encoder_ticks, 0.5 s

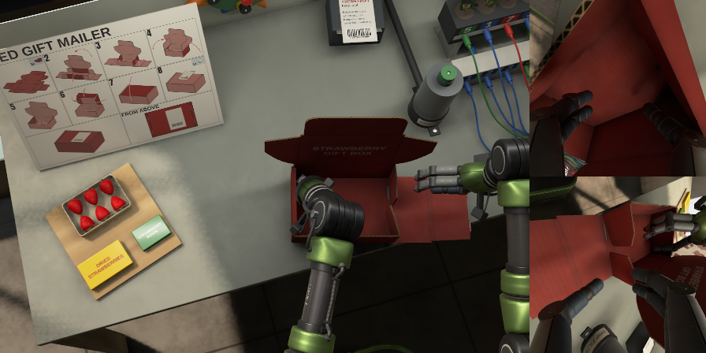R joints 12 2 108 3 -108 -81, 503 -208 897, 26 64 -72, 23 69 69, 39, tips 0 -28 146, 12 27 147, -12 27 147. L joints -28 6 96 -24 -70 -111, 539 -11 849, 11 -31 -94, 85 51 -7, 69, tips 0 44 146, 12 -42 147, -12 -42 147. Torso joints 658. Base. Camera 231 211 2168, 29 -8 -95, -27 -96 0
2185,2076,3272,2088,821,1131,39,0,-28,146,12,27,147,-12,27,147,1729,2119,3138,1774,1256,779,69,0,44,146,12,-42,147,-12,-42,147,658,0,0,2048

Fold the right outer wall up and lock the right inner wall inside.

2228,2067,3234,1955,839,1017,55,0,-37,146,12,36,147,-12,36,147,1729,2131,3048,1785,1338,745,70,0,44,146,12,-43,147,-12,-43,147,657,0,0,2048
